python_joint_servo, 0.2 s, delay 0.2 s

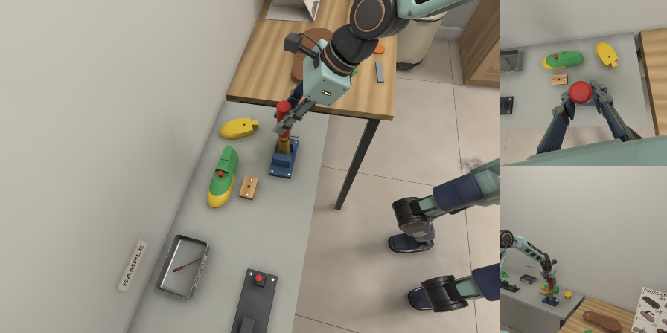R joints 3 27 -27 105 47 25 129, 601 -225 970, 51 -10 -86, -20 -98 0, 30. Torso joints 325. Camera 665 185 1472, 4 -51 -86, -99 11 -11
arm.servo_j([0.056, 0.479, -0.465, 1.840, 0.813, 0.445, 2.247])
arm.gripper.move(0.030)
torso.move(0.325)

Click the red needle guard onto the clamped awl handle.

arm.servo_j([0.067, 0.489, -0.450, 1.844, 0.830, 0.431, 2.230])
arm.gripper.move(0.000)
